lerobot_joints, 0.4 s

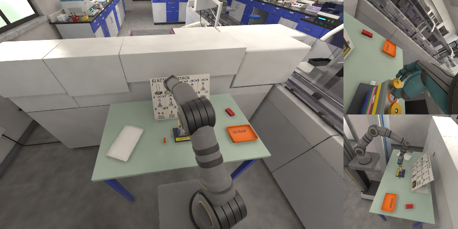R joints -18 39 -13 76 -22 88 130, 502 -22 209, 1 0 -100, -48 -88 -1, 26, tips 13 20 104, 21 59 105, 6 59 105. Torso joints 590. Base. Head -8 48. Camera 18 149 761, 66 -9 -74, -14 -99 0
{"j1.pos": -17.6, "j2.pos": 39.0, "j3.pos": -12.8, "j4.pos": 76.2, "j5.pos": -21.7, "j6.pos": 87.6, "j7.pos": 129.8, "grip.pos": 33, "thumb_x.pos": 12.8, "thumb_y.pos": 19.9, "thumb_z.pos": 104.1, "index_x.pos": 20.5, "index_y.pos": 58.6, "index_z.pos": 105.5, "middle_x.pos": 5.6, "middle_y.pos": 58.9, "middle_z.pos": 105.1, "t1.pos": 590.5, "forward.pos": 0.0, "left.pos": 0.0, "turn_left.pos": 0.0, "pan.pos": -7.9, "tilt.pos": 48.0}

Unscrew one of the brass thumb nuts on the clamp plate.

{"j1.pos": -10.2, "j2.pos": 54.2, "j3.pos": -16.1, "j4.pos": 51.2, "j5.pos": -0.2, "j6.pos": 110.6, "j7.pos": 158.0, "grip.pos": 32, "thumb_x.pos": 12.6, "thumb_y.pos": 20.0, "thumb_z.pos": 104.1, "index_x.pos": 20.5, "index_y.pos": 58.7, "index_z.pos": 105.4, "middle_x.pos": 5.6, "middle_y.pos": 58.9, "middle_z.pos": 105.1, "t1.pos": 590.5, "forward.pos": 0.1, "left.pos": 0.2, "turn_left.pos": 0.0, "pan.pos": -7.9, "tilt.pos": 48.0}
